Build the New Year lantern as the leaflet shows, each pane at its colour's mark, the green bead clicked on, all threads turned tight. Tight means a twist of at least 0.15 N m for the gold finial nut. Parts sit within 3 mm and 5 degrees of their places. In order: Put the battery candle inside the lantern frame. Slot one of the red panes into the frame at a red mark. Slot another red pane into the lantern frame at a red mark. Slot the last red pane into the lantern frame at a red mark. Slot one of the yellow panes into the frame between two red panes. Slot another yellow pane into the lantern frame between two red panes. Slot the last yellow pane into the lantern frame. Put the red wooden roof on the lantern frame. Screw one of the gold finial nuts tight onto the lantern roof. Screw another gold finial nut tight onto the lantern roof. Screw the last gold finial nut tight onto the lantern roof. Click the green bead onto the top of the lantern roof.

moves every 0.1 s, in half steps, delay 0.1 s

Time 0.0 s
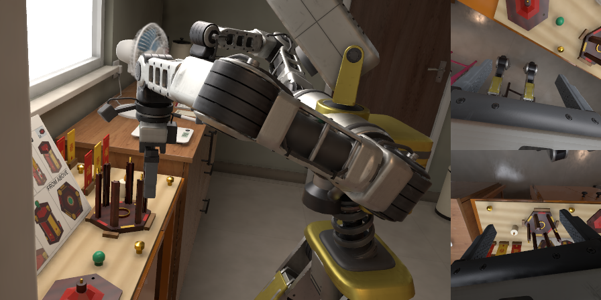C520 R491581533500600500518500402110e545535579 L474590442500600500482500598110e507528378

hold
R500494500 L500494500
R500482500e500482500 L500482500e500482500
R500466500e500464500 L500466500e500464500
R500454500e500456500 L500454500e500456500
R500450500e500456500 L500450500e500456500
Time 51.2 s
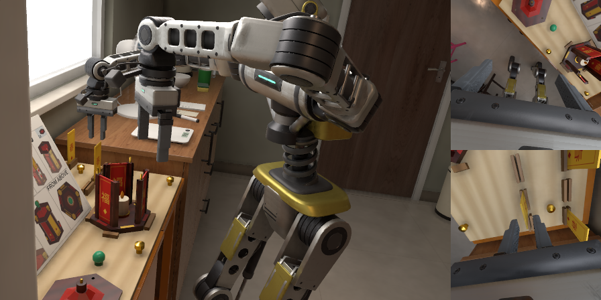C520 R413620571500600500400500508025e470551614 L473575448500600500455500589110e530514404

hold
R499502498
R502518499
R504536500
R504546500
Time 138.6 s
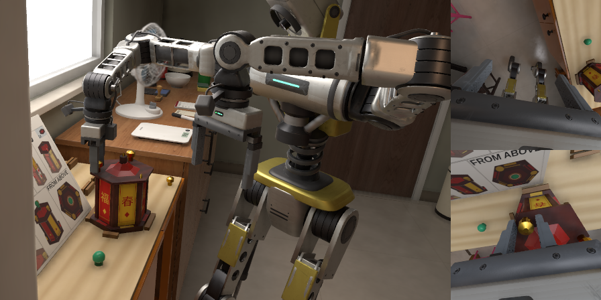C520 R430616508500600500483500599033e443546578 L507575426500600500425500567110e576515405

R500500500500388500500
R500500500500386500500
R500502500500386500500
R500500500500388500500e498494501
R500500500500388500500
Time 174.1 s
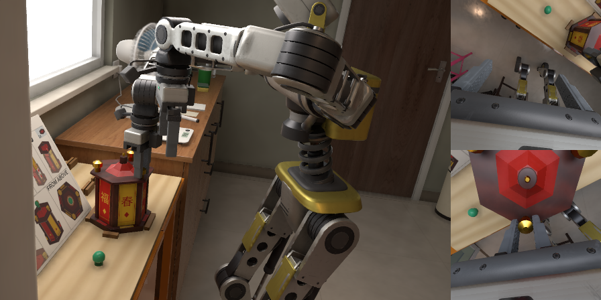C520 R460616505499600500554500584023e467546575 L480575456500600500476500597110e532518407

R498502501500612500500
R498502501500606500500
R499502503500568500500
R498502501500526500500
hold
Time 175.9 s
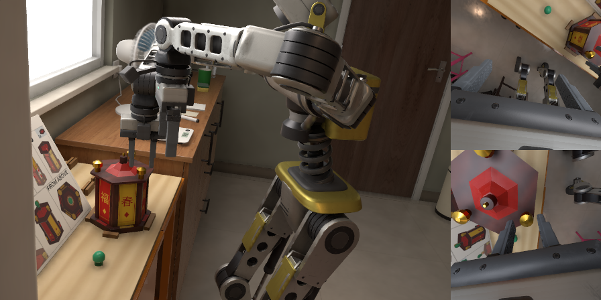C520 R460605507500600500598500518038e468538579 L480575456500600500476500597110e532518407

R520450574500494500500
R524464583500494500500
R525476587502494499500
R526482589502494499500
R526486589499494498500
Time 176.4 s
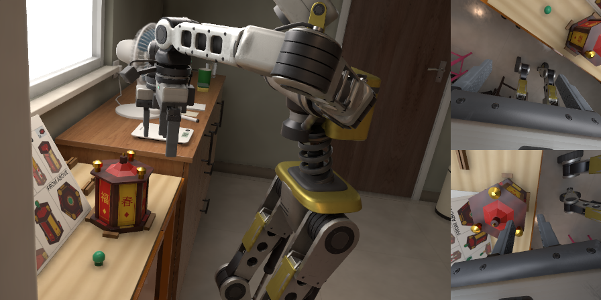C520 R466594528499600500597501523038e474534603 L480575456500600500476500597110e532518406

R524488590500494500500
R524486590502494499500
R526484589502494499500
R525480587502494499500
R522476580
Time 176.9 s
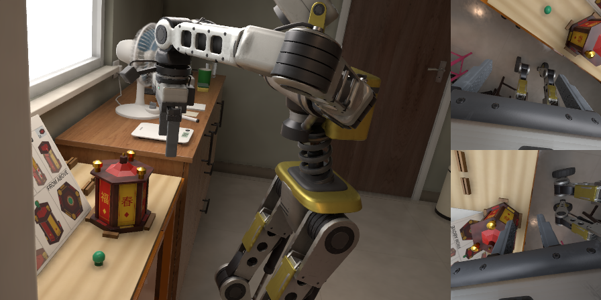C520 R473590553499600500596501529038e489536626 L479575456500600500476500597110e532518406

R514484549
R504496516500498500500
hold
R499500498
hold
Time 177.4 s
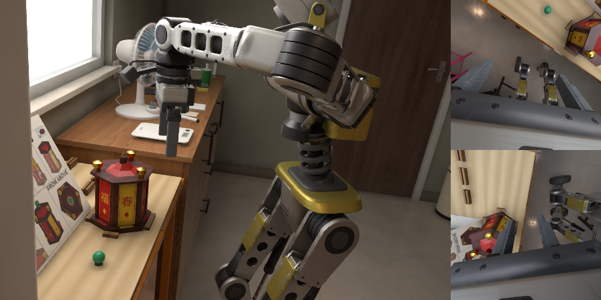C520 R476587562499600500595501531038e495536631 L479575456500600500476500597110e532518406

hold
L486542503500500500460
L472582505500498500460
L459596506500498500460
L452590509500498500471e455532523
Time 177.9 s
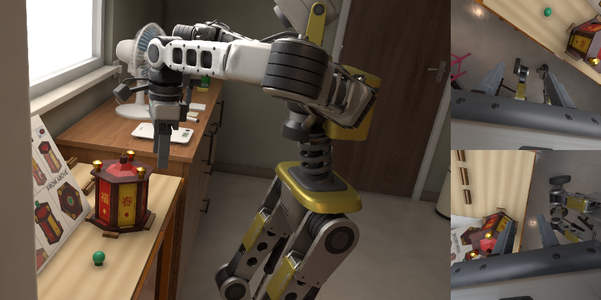C520 R475587562499600500595501531038e495536631 L474589457500600500475500597065e526524408

L448588511e453532528
L444584510
L442584511501498502500
L442584511
L442584511
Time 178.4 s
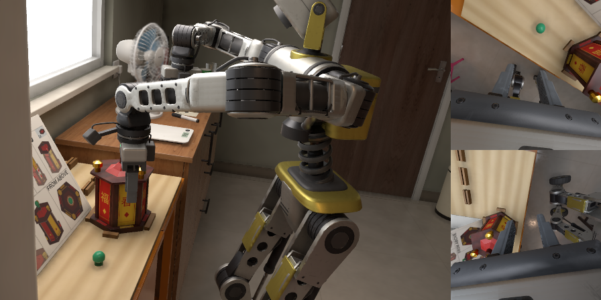C520 R476587562499600500595501531038e495536631 L459613460500600500473500596041e513536418

L442584511498498501500
L444584510
L448584511501498502500
L466576506
L486562502
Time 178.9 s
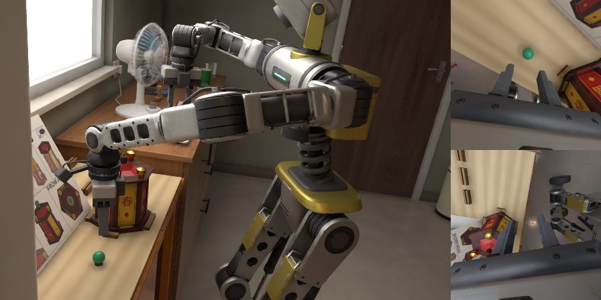C520 R475587562499600500595501531038e495536631 L445636463501600500472500596041e503552431

L496536500
hold
hold
hold
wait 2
L498518501
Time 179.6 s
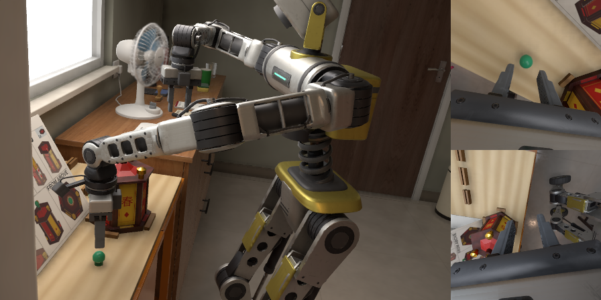C520 R476587562499600500595501531038e495536631 L445640463500600500472500596041e503555433

L498538501
L500550500
L500550500
L500540500
L500528500
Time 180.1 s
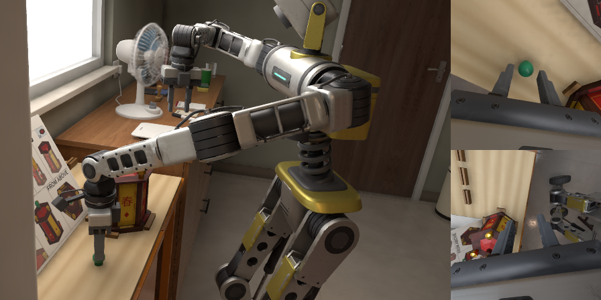C520 R476587562499600500595501531038e495536631 L445651463500600500472500596041e503563437

L500514500
hold
hold
L500500500500500500460
hold
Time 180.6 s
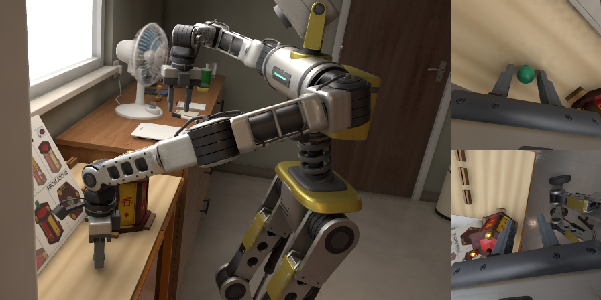C520 R476587562499600500595501531038e495536631 L445654463500600500472500596040e503564438

hold
hold
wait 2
L500462504
L498426512e497446477
L499410524e492434486
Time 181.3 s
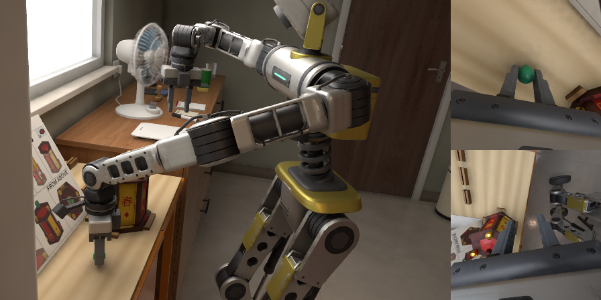C520 R475587562500600500595500531038e495536631 L444648464500600500472500596026e502558436

L503412540e493444494
L503414549e493452503
L501418556e489452515
L502422562e488456522
L503426564
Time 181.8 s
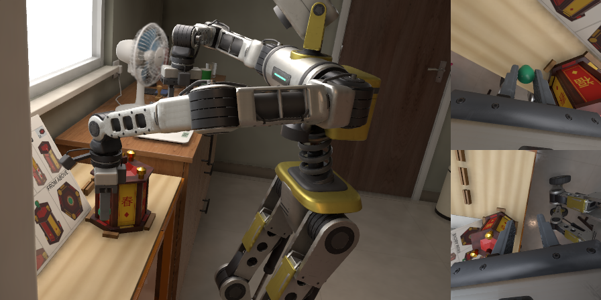C520 R476587562499600500595501531038e495536631 L445624476500600500472500596026e500544437

L501428566
L500428569
L500428569
L501430571
L502436573
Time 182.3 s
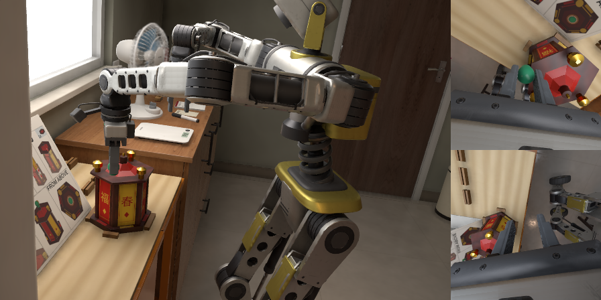C520 R476587562499600500595500531038e495536631 L445604495500600500472500596026e497534448

L501442575
L502466577
L501494571
L500520543
L500532515
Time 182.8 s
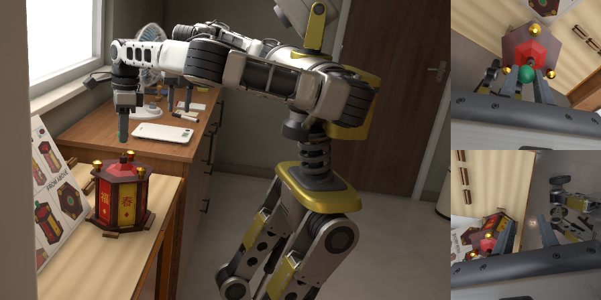C520 R476587562499600500595501531038e495536631 L446595515500600500472500596026e495533463

L500524500
hold
hold
hold
L502510499
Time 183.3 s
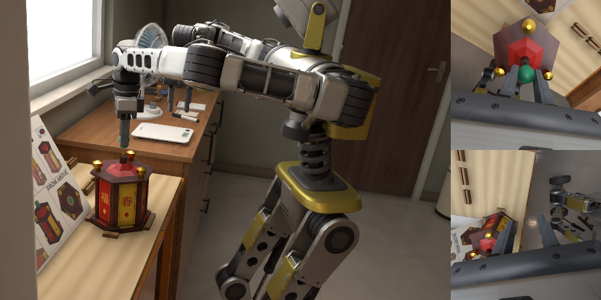C520 R476587562499600500595501531038e495536631 L446599515500600500472500596026e495535463

L504520498
L502522499
L500518500
L500516500
L500516500
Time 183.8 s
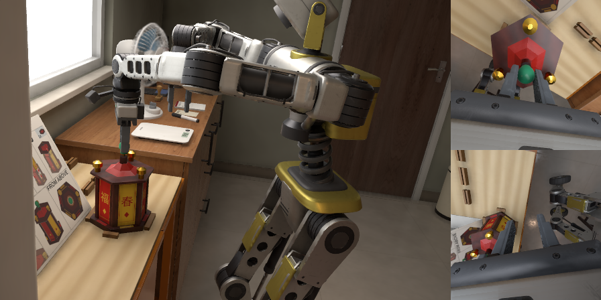C520 R475587562499600500595501531038e495536631 L446604515500600500472500596026e495537463

L500510500
hold
hold
L500510500
L500518500
L500526500
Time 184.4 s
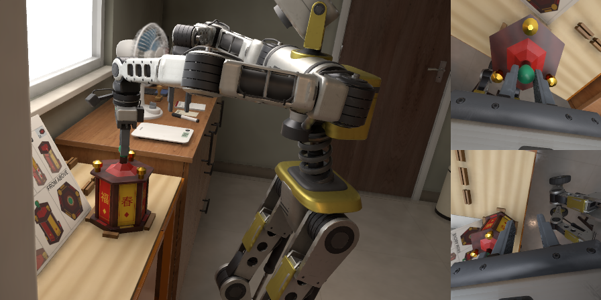C520 R476587562499600500595501531038e495536631 L446606515500600500472500596026e495538463

L500534500
hold
L502530499
L502514499
L500498500
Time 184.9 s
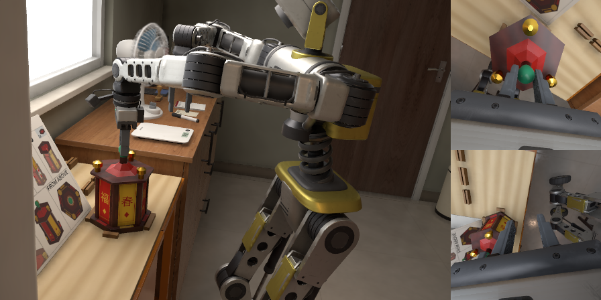C520 R476587562499600500595501531038e495536631 L446606515500600500472500596026e495538463

L501494502
hold
hold
L500494500
hold
L502498499
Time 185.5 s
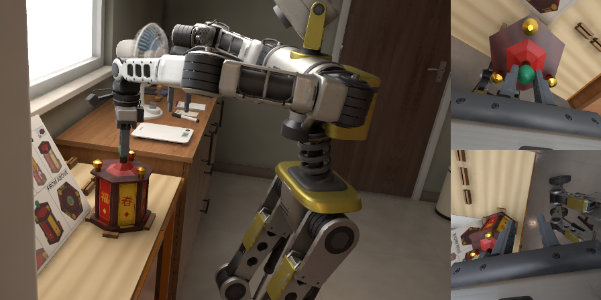C520 R475587562499600500595501531038e495536631 L446606515500600500472500596026e495538463

L502502499500500500515
hold
hold
L500502500
L500494500
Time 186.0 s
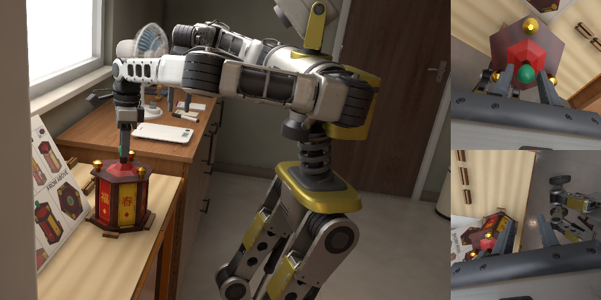C520 R475587562499600500595501531038e495536631 L446606515500600500472500596041e495538463

L502458499
L511422495500500500529e506448489
L537424485
L567446473
L583466466
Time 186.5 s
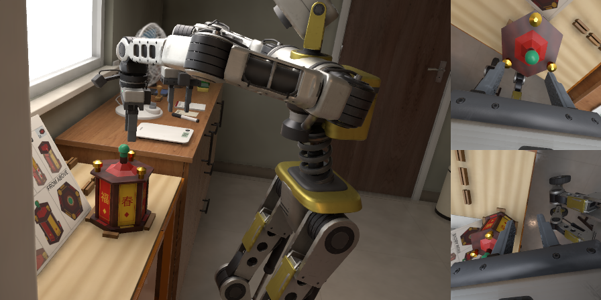C520 R476587562500600500595500531038e495536631 L454590512499600500472500596070e497526454

L591480464
L595486463
L589488463
L555492477
hold
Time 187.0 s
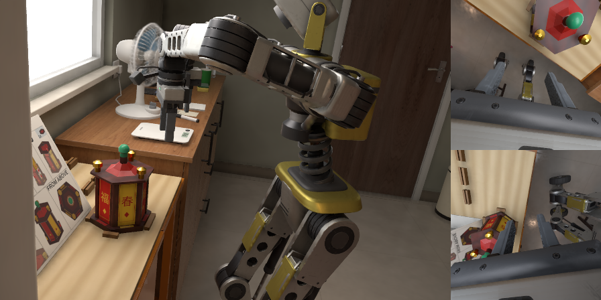C520 R476587562499600500595501531038e495536631 L476586503499600500472499596070e505519437

L503502501
hold
hold
hold
hold
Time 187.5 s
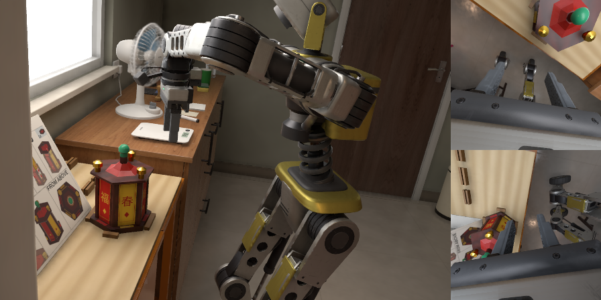C520 R476587562499600500595501531038e495536631 L477586503500600500472500596070e505520437

hold
hold
hold
hold
hold
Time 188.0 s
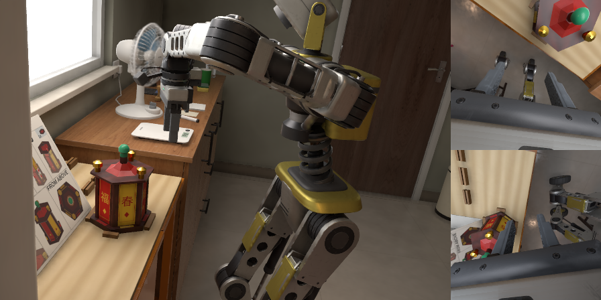C520 R476587562499600500595501531038e495536631 L476586503500600500472500596070e504520437

done
